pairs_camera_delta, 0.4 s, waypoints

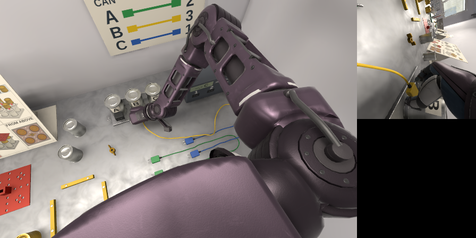R -165 -6 687, -19 -8 98, -93 32 -16, 26, tips 13 13 104, 12 66 106, 5 37 62, -8 34 55, -17 33 50. Base. Head -26 65. Camera 675, 0 -42 -91

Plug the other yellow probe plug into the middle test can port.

position x=+0 y=+1 z=+0 rotation rx=+0.6 ry=+0.4 rz=+0.8 grip=-6 thumb thumb_x=+0 thumb_y=+5 thumb_z=+0 index index_x=+0 index_y=-6 index_z=+0 middle middle_x=+0 middle_y=+0 middle_z=+0 ring ring_x=+0 ring_y=+0 ring_z=+0 little little_x=+0 little_y=+0 little_z=+0 | base forward=+0 left=+0 turn_left=+0.0
